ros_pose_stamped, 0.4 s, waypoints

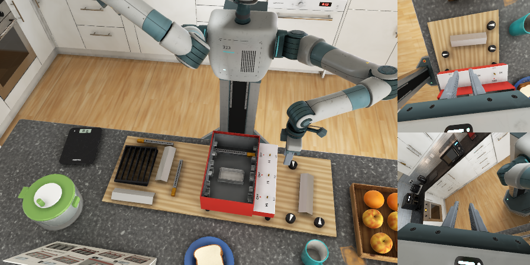R 262 -457 1561, -71 -25 -66, 34 71 -62, 32. L 570 239 1134, 0 0 -100, 100 -1 0, 32. Base. Camera 1288 77 2193, -59 -15 -79, -18 98 -5
right_pose: {position: {x: 0.2615, y: -0.4566, z: 1.5610}, orientation: {x: -0.289, y: -0.865, z: 0.252, w: 0.324}}
right_gripper: {position: 0.0321}
left_pose: {position: {x: 0.5696, y: 0.2385, z: 1.1340}, orientation: {x: 0.709, y: 0.705, z: -0.002, w: 0.000}}
left_gripper: {position: 0.0320}
base: {forward: 0.0000, left: 0.0000, turn_left: 0.000}

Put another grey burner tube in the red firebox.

right_pose: {position: {x: 0.1711, y: -0.3511, z: 1.5710}, orientation: {x: -0.513, y: -0.755, z: 0.187, w: 0.363}}
left_pose: {position: {x: 0.6026, y: 0.3360, z: 1.1240}, orientation: {x: 0.709, y: 0.706, z: 0.000, w: 0.000}}
base: {forward: -0.0001, left: 0.0000, turn_left: 0.000}
